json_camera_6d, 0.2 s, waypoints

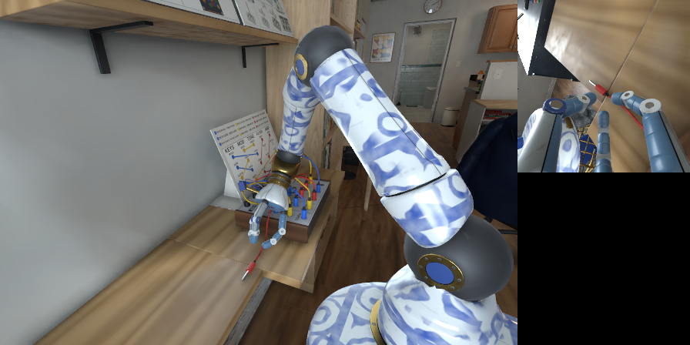R -1 172 637, -35 89 -27, 39 41 82, 26, tips 0 -21 147, 18 11 146, -18 10 147. Base. Camera 459, -4 -92 -39
{"arm": {"position": [-0.001, 0.172, 0.637], "rotation": [-0.849, -0.184, 0.495, 0.392, 0.409, 0.824], "gripper": 0.026, "thumb": [0.000, -0.021, 0.147], "index": [0.018, 0.011, 0.146], "middle": [-0.018, 0.010, 0.147]}, "base": [0.000, 0.000, 0.000]}

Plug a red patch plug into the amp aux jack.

{"arm": {"position": [-0.007, 0.186, 0.624], "rotation": [-0.875, -0.165, 0.455, 0.363, 0.400, 0.842], "gripper": 0.027, "thumb": [0.000, -0.021, 0.146], "index": [0.018, 0.011, 0.146], "middle": [-0.018, 0.011, 0.146]}, "base": [0.000, 0.000, 0.000]}
